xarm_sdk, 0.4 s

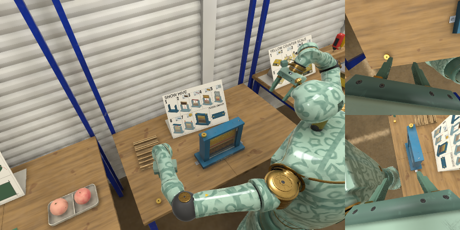R 300 -195 445, 17 50 -85, 95 -33 0, 74. L 515 378 154, -1 0 -100, -66 -75 1, 52. Base. Camera 34 685 1139, 56 -45 -70, -70 -71 -9
right.set_servo_cartesian([299.6, -195.2, 445.0, -179.8, -31.8, 70.9])
right.set_gripper_position(574)
left.set_servo_cartesian([515.3, 377.6, 153.7, 179.5, 0.4, -41.5])
left.set_gripper_position(403)
base.move(0.0, 0.0, 0.0)

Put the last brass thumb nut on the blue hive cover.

right.set_servo_cartesian([299.8, -195.3, 444.9, -179.8, -31.7, 70.9])
left.set_servo_cartesian([516.7, 445.7, 104.9, 179.5, 0.8, -18.9])
base.move(-0.1, -0.1, 0.0)
